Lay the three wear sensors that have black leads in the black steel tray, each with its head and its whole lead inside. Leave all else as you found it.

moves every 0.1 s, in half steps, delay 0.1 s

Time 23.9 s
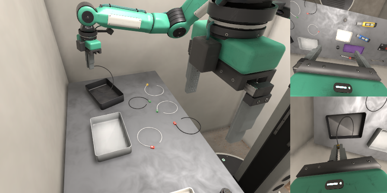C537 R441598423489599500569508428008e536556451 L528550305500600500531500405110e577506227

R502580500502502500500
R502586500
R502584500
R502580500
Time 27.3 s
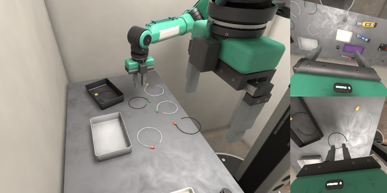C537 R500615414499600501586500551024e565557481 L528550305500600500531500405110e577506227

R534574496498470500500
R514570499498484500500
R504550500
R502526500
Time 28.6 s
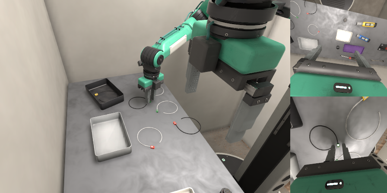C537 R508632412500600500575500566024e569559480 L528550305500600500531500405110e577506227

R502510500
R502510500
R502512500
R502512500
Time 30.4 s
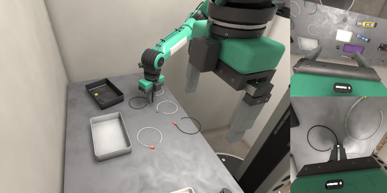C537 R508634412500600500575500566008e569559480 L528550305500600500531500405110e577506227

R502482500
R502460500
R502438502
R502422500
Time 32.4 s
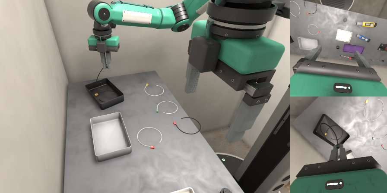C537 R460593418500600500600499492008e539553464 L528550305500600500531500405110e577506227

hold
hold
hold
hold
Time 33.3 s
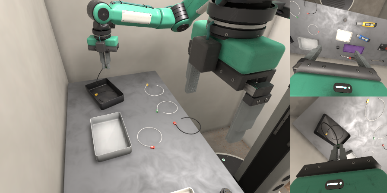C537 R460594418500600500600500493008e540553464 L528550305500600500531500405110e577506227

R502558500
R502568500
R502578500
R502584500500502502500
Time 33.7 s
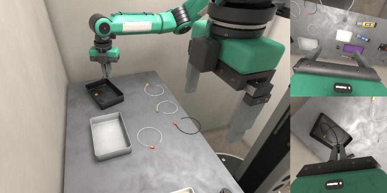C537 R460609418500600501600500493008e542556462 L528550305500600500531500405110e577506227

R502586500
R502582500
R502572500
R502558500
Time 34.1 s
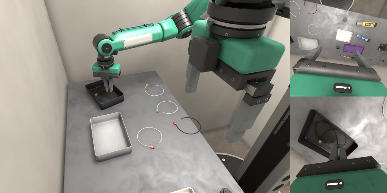C537 R460626418500600500600500492008e543559458 L528550305500600500531500405110e577506227

R500540500
R502528498
R502514500
hold
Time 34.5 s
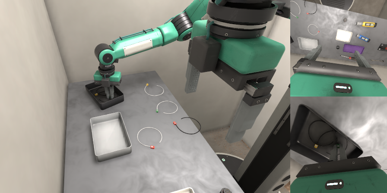C537 R460633418500600501600500492008e544560455 L528550305500600500531500405110e577506227

hold
hold
R502500500500500500510
hold
hold
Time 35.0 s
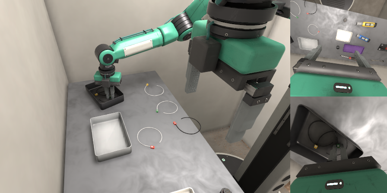C537 R460633418500600501600500492018e544560455 L528550305500600500531500405110e577506227

hold
hold
hold
R500478500
R502452500498498500500
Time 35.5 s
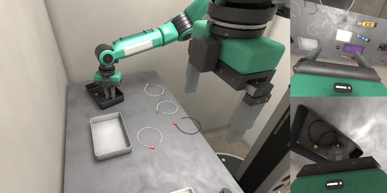C537 R460631418500600500600500492018e543560456 L528550305500600500531500405110e577506227

R508428498498496500500e503494518
R520418491500494500506e507494522
R547432476500492498500
R574458462500488498500
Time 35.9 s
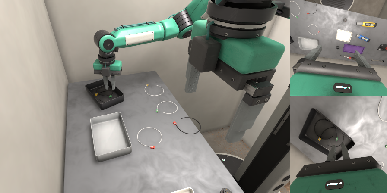C537 R464615416500600500600500496024e546559461 L528550305500600500531500405110e577506227

R589480452500484500500
R595496449500484500500
R595502449500484498500
R595502449500482498500
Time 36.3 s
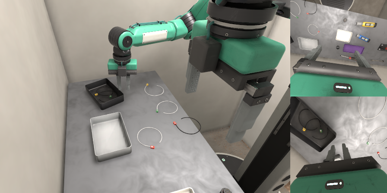C537 R484613405500600500600500508024e554562465 L528550305500600500531500405110e577506227

R593502449500482500500
R595502449500482500500
R595502449500482498500
R593502449500482498500e533520490
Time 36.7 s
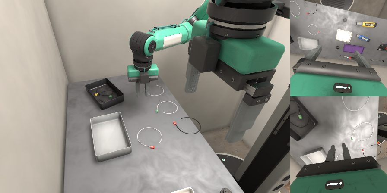C537 R503613393500600500598500522024e561565465 L528550305500600500531500405110e577506227

R593502449500484500500
R593502449498484500500
R591512451500486498500
R584528454500488498500
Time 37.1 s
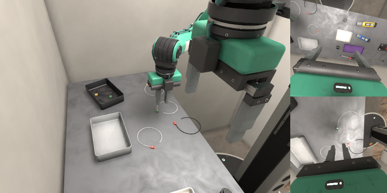C537 R525614381500600500594500534024e568569462 L528550305500600500531500405110e577506227

R560556467500490500500
R531576482498492500500
R514572493
R504550500500500500500
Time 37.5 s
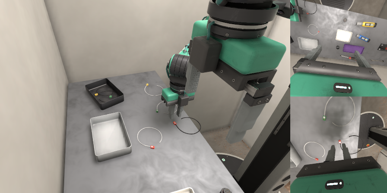C537 R531627377500600500592500538024e573572460 L528550305500600500531500405110e577506227

R502526500
R502510500
hold
hold
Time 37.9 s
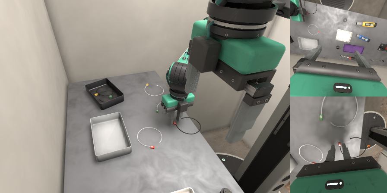C537 R531631377500600500593500538024e574572460 L528550305500600500531500405110e577506227

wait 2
R502502500
R504506500
R506508500
R506508500
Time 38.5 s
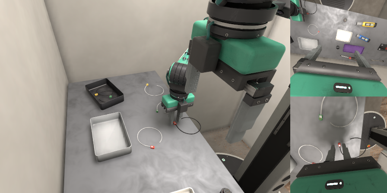C537 R532631377500600500593500538024e574572460 L528550305500600500531500405110e577506227

R506508500
R504510500
R502512500
R502512500e508504496
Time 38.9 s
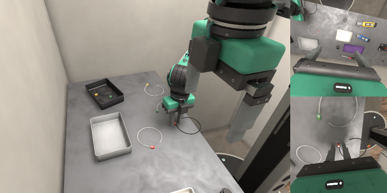C537 R532633377500600500593500538024e574572460 L528550305500600500531500405110e577506227

R502512500
R502512500
R502512502
R502502502
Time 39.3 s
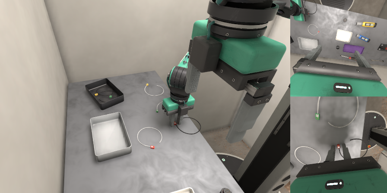C537 R532634377500600500593500538023e575573459 L528550305499600500531500405110e577506227

hold
hold
hold
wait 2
R500502500500500500483
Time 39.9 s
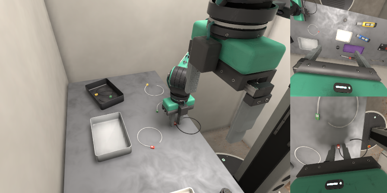C537 R532634377500600500593500538023e575573459 L528550305500600500531500405110e577506227

hold
hold
R502502502
hold
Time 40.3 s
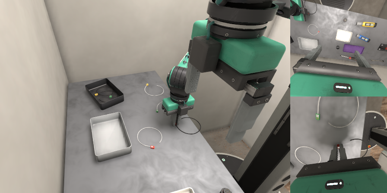C537 R532634377500600500593500538008e575573459 L528550305500600500531500405110e577506227

R502502500500500502497
R502502500500500502504
hold
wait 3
R502482500
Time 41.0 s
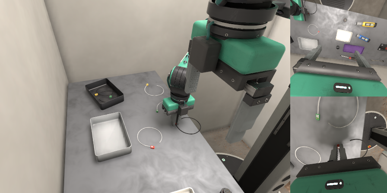C537 R532634377499600500593500538008e575573459 L528550305500600500531500405110e577506227

R502458500498500498500
R500436502
R502420502
R502406502500504500500
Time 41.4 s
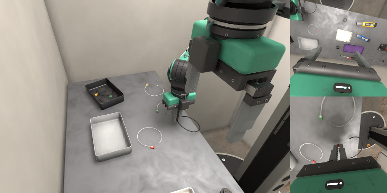C537 R532624377500600499593500538008e573572461 L528550305500600500531500405110e577506227

R500396504502508500500
R489396509502514500500e481500485
R475400517500520500500e462490494
R452424532500522498500e431464524
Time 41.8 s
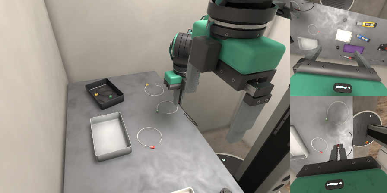C537 R531602379500600499595500531008e568570460 L528550305500600500531500405110e577506227

R428450546500524498500e413440550
R411478555500526498500e419428564
R409494557500528500500e441436555
R407500557500528500500e468456538
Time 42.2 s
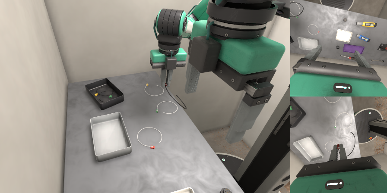C537 R514592389501600500599499512008e552557472 L527550305500600500531500405110e577506227

R407502557500530500500
R407504557500530500500
R407504559500530502500
R407502559500528502500
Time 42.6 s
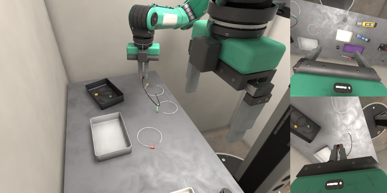C537 R494593401501600499599499490008e548552475 L528550305499600500531500405110e577506227

R407502559500528502500
R409502557502528502500
R409504555502526500500
R409502555500524500500
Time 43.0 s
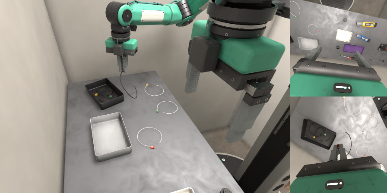C537 R474593414501600500595499469008e542549474 L528550305500600500531500405110e577506227

R411502555500522502500
R421502550500518502500
R432502543502514502500
R448502531502510502500
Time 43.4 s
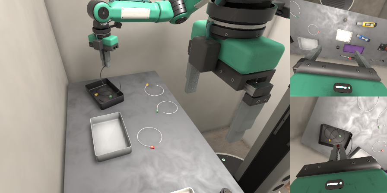C537 R455593426501600499589499455008e535545470 L528550305500600500531500405110e577506227

R465502520500506502500
R484502509
hold
R502500500502500500500
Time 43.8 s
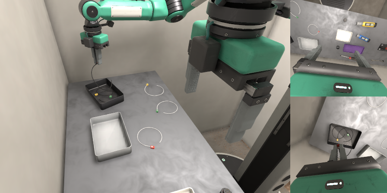C537 R448594430500600499587499451008e533544469 L528550305500600500531500405110e577506227

hold
hold
hold
hold
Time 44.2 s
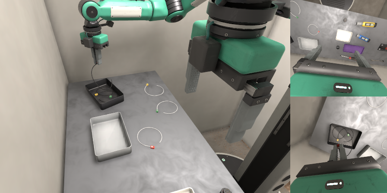C537 R448594430500600500587500451008e533544469 L528550305500600500531500405110e577506227

hold
hold
hold
R500516496500496502500
R498536494502492502500
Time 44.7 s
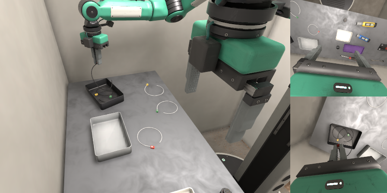C537 R448595429500600500588500452008e533544468 L528550305500600500531500405110e577506227

R498554492502488502500
R498564494500486504500
R500578496
R500584498
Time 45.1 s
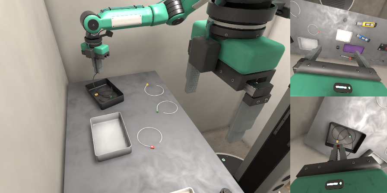C537 R447608428498600500592501460008e534547465 L528550305500600500531500405110e577506227

R502586498
R502580498
R502568500
R502556502
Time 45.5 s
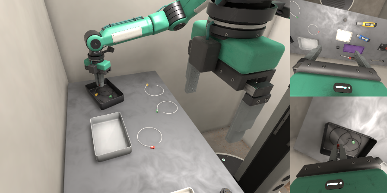C537 R447627428498600500592502460008e534551459 L528550305500600500531500405110e577506227

R502540500
R502526500
R502512500
hold
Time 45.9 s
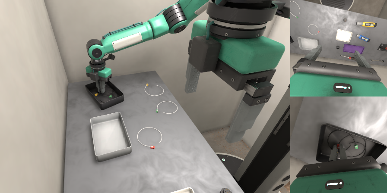C537 R448632428498600500591502460008e534552456 L528550305500600500531500405110e577506227

hold
hold
R502502500500500500510
hold
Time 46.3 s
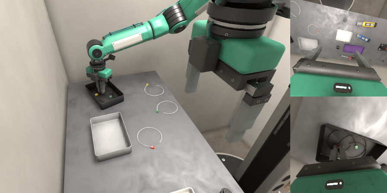C537 R448632428498600500591502460018e534552456 L528550305500600500531500405110e577506227

hold
hold
hold
hold
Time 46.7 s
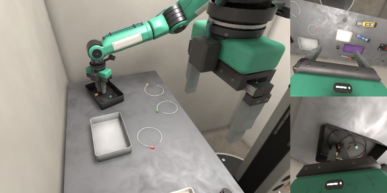C537 R448632428498600500591502460018e534552456 L528550305500600500531500405110e577506227

R502474500
R502446500500500500540
R502418502500500500540
R502400502500500498540
